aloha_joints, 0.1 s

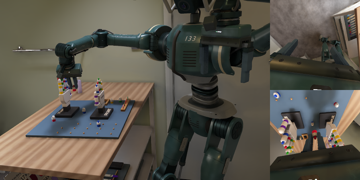R joints 100 54 -100 87 -94 110 -24, 465 -394 194, -22 -34 -91, 82 -57 1, 15. L joints -3 120 23 105 124 -99 25, 352 386 373, 0 0 -100, 0 -100 0, 110. Torso joints 438. Base. Camera 891 771 552, -53 -78 -32, -81 58 -7
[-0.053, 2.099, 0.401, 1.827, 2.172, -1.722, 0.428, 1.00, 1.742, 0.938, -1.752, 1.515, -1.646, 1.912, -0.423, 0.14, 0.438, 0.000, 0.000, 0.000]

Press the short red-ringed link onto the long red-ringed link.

[-0.053, 2.100, 0.403, 1.825, 2.174, -1.724, 0.428, 1.00, 1.907, 0.979, -1.874, 1.679, -1.483, 1.935, -0.234, 0.00, 0.437, 0.000, 0.000, 0.000]
